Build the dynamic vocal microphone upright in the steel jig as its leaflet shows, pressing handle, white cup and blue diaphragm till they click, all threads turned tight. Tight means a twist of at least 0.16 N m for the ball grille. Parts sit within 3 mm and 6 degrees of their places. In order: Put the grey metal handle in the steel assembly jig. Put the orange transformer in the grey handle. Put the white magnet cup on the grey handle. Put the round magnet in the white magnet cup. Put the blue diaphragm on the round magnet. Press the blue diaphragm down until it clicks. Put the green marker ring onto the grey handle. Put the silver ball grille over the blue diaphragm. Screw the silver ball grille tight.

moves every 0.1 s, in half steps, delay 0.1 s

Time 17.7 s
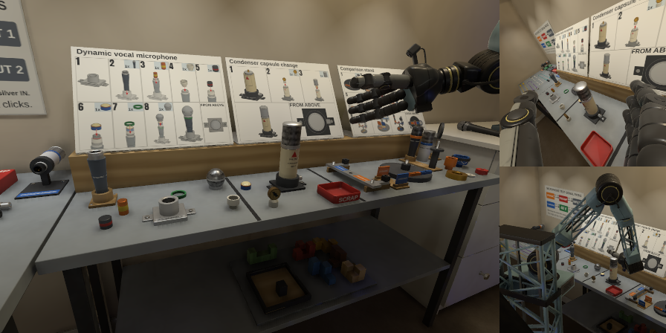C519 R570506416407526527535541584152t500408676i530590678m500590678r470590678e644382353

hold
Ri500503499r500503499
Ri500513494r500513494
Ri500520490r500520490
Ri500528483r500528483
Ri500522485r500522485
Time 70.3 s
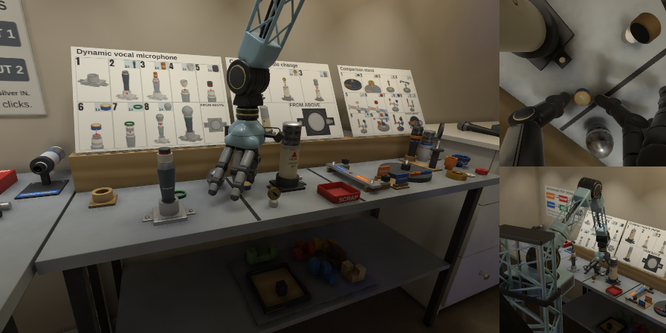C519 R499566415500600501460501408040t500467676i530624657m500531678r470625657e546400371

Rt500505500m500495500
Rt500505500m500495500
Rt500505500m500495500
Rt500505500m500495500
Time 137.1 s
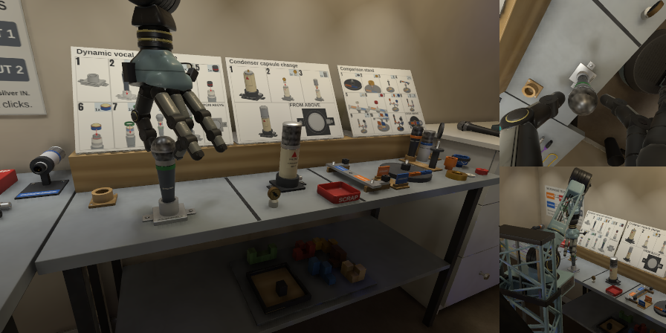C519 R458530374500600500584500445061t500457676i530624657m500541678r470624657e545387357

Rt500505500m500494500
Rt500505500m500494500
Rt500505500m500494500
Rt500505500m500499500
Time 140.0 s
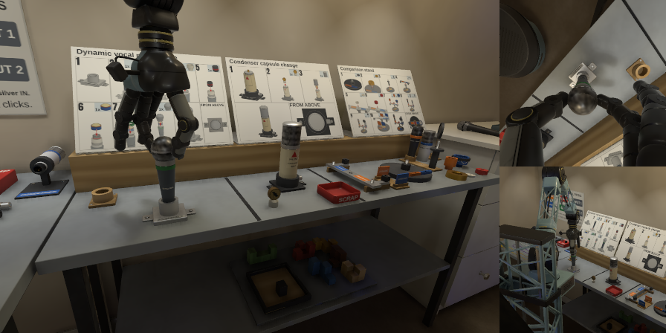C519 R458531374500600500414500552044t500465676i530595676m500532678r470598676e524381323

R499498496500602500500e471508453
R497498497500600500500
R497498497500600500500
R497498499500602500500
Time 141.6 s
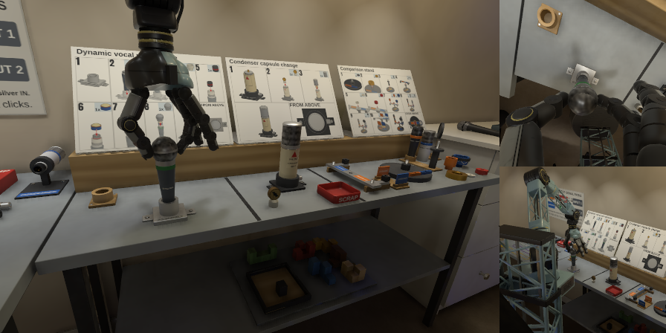C519 R458531373500600500578500563044t500465675i530595676m500533678r470598676e509387302

R498498501500556500500e481514473
R498498501500556500500
R498498501500556500500
R501496502500546500500
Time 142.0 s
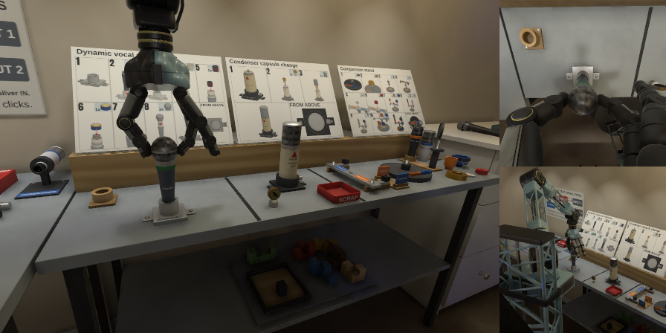C519 R458531373500600500596500527044t500465675i530595676m500533678r470598676e506390297

R500496500500536500500
R500498500500530500500
R499498503500528500500
R499496503500528500500
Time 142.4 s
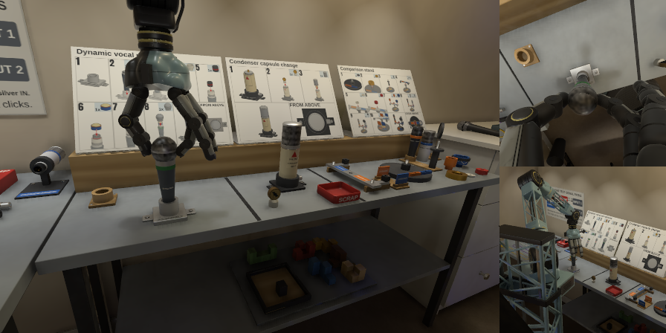C519 R458531373500600500600500500044t500465676i530595676m500533678r470598676e504392294

R500496500500528500500
R500498500500528500500
R501498502500528500500
R501496502500528500500
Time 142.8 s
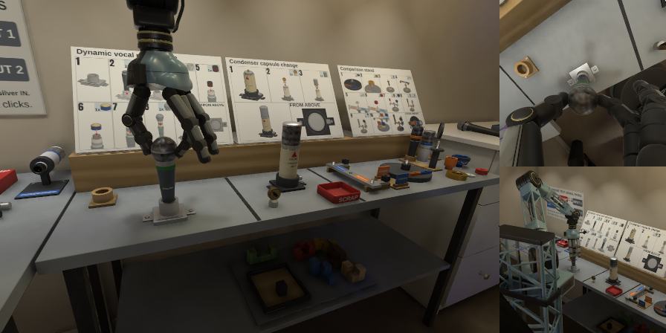C519 R458531373500600500598500480044t500465675i530595676m500533678r470598676e502394292

R500496500500528500500
R500496500500528500500
R500496500500528500500
R501496502500524500500
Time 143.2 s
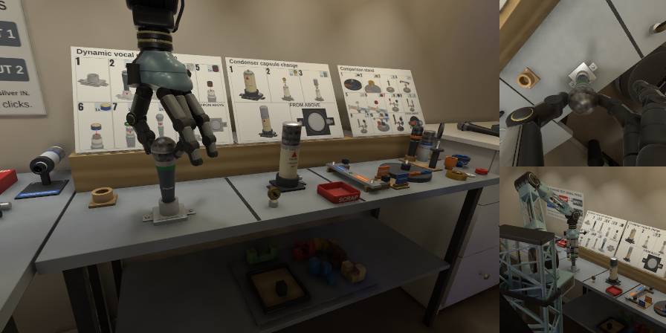C519 R457531373500600500592500461044t500465676i530595676m500533678r470598676e500395290

R501496502500516500500e493508488
R500500500500494500500e501498502
hold
hold
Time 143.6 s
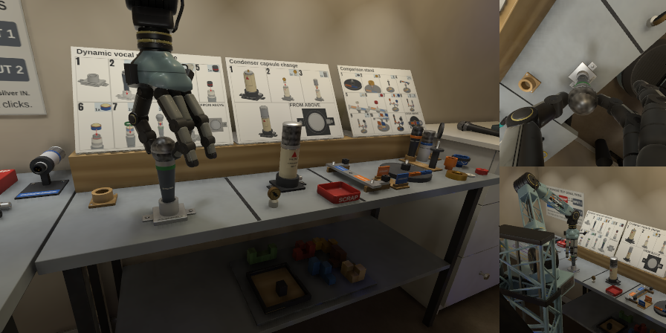C519 R457531373500600500590500457044t500465675i530595676m500533678r470598676e499396288

hold
hold
R500498500500504500500
R500498500500508500500
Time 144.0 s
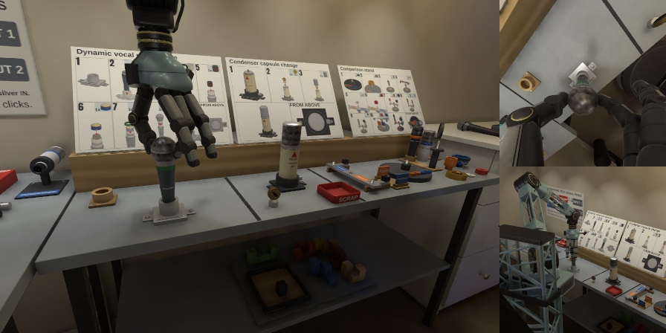C519 R457531373500600500590500456044t500465675i530595676m500533678r470598676e500396289

R500498500500510500500
R500498500500510500500
hold
hold
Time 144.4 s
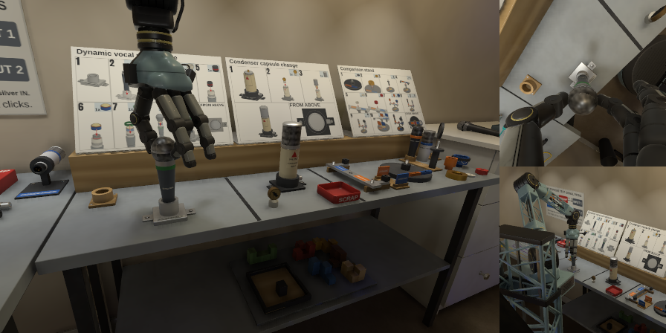C519 R457531373500600500587499451044t500465675i530595676m500533678r470598676e499396288

Rt500514496m500478494
Rt500505499m500492499
Rt500499500m500500501
Rm500500499
R502500499t500499500m500500499
Rt500499500m500500499
Rt500497500m500502500
Rt500493500i500510495m500507500r500509495
Rt500492500i500517491m500506500r500516491
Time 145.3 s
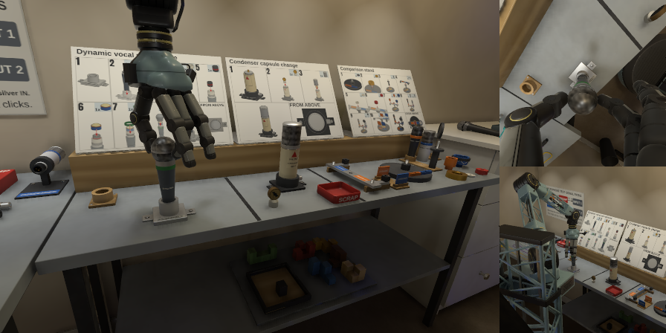C519 R458531373500600500587500450050t500462676i530595676m500535678r470598676e499396288

Rt500496500i500517490r500516490
Ri500516489r500513491
Ri500514489
R500496500i500511492r500508494
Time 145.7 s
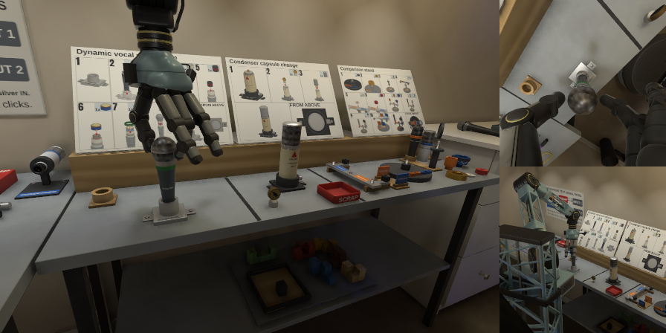C519 R458531373500600500587499450061t500457676i530613666m500541678r470613667e499396288

R500478500i500507495r500505496
R502458499r500505496
R506436498500498500500r500506495
R512426493502494499500i500501499
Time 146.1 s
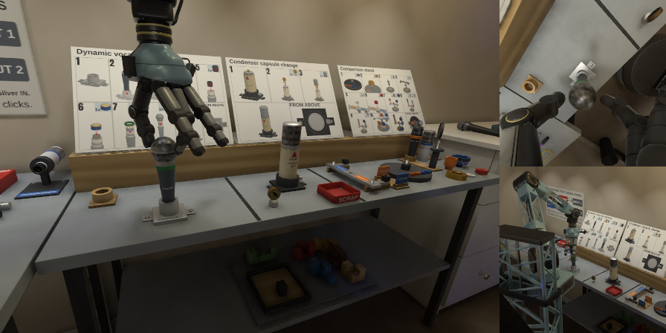C519 R458527373500600500587499450061t500457676i530624657m500541678r470620662e501394287

R524440484506482498500
R534462476509472496500
R539478474511466496500r500502498
R541482473511466496500
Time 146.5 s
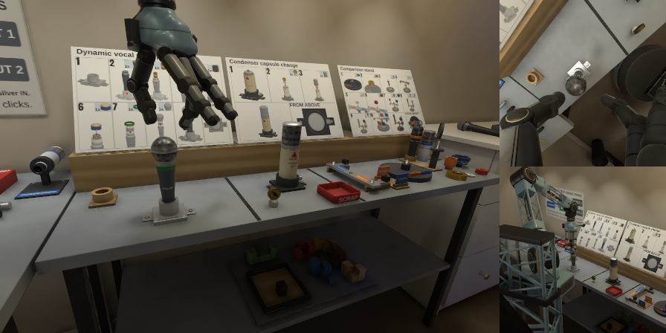C519 R462515370501600503592500461061t500457676i530623658m500541678r470623659e509385282

R543484472509468496500
R539486474509470496500r500503497
R531488479507476497500r500503497
R519492484506484498500
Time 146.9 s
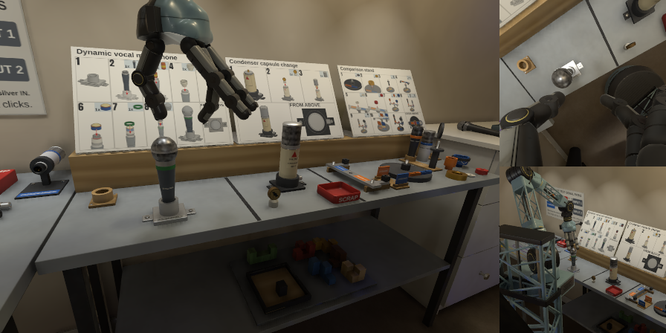C519 R471511365501599511599501484061t500457676i530623658m500541678r470622659e519377276

R510496492
hold
hold
R501500502500500500500
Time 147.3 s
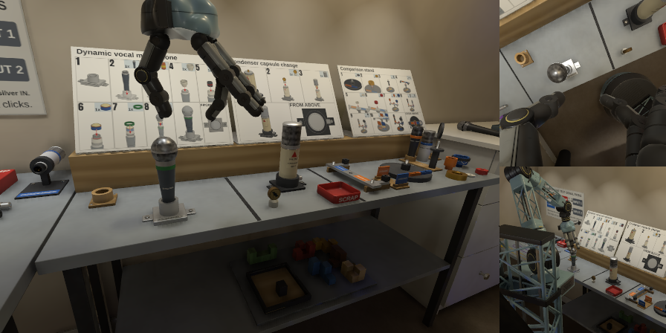C519 R473510363501599514600500491061t500457676i530623658m500541678r470622659e523374274

hold
R500500500
hold
hold
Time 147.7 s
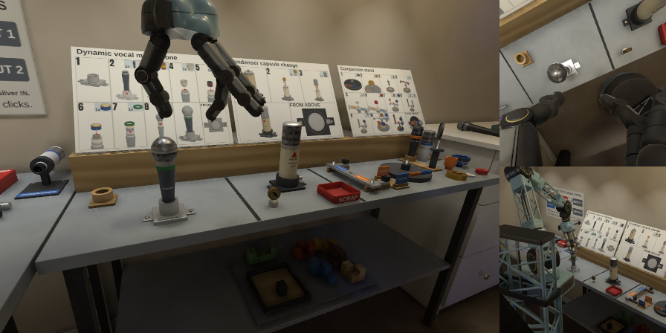C519 R473510363501599514600500491061t500457676i530623658m500541678r470622659e523374274

hold
hold
hold
hold
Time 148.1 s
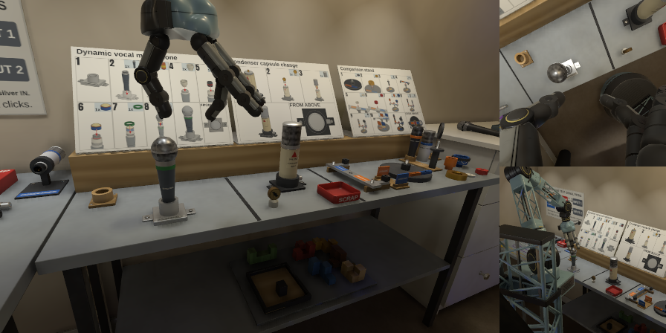C519 R473510363501599514600500491061t500457676i530623658m500541678r470622659e523374274

hold
hold
hold
hold
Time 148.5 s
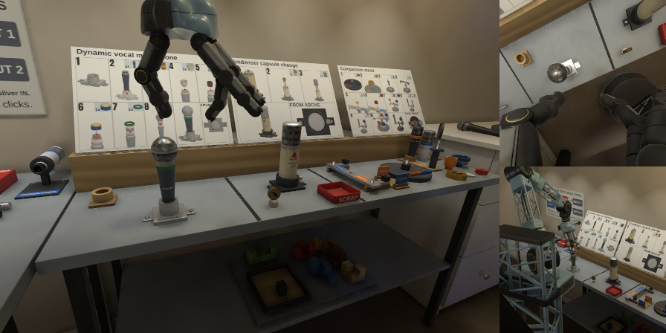C519 R473510363501599514600500491061t500457676i530623658m500541678r470622659e523374274

done
